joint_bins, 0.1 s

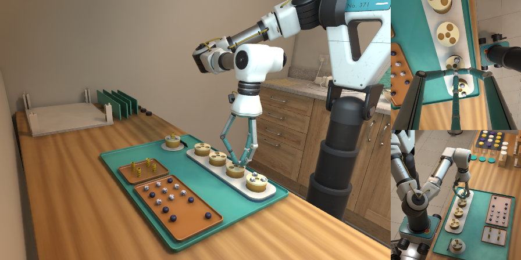R joints 53 43 -79 133 60 -97 -53, 394 -99 69, 1 0 -100, -75 66 -1, 10, tips 0 -12 199, 10 6 199, -10 6 199. Torso joints 483. Base. Camera 901 370 414, -55 -76 -35, -82 57 4

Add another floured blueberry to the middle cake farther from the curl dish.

128 128 128 128 128 128 128 0 128 128 128 128 128 128 128 128 128 128 128 128 128
